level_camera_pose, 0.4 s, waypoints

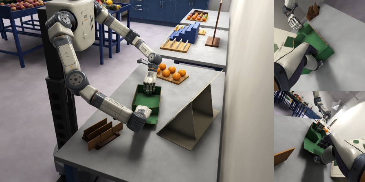R 47 727 965, 10 88 46, 19 -47 86, 40, tips 15 19 124, 21 74 125, 4 74 125, -13 75 122, -28 77 109. L 95 752 1304, -1 100 0, 29 0 96, 3, tips 15 -35 124, 20 -54 126, 3 -52 124, -13 -50 121, -27 -49 109. Base. Camera 1624, 2 50 87, 100 -4 0
R512682491510588546519453586040t500500500i500500500m500500500r500500500l500500500 L524688576499600500529500596003t500500500i500500500m500500500r500500500l500500500 B500500500

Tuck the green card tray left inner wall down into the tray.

R512678495510588547518452586039 L524688576499600500529500596000t501463481i498524488m501507496r501506497l500499500
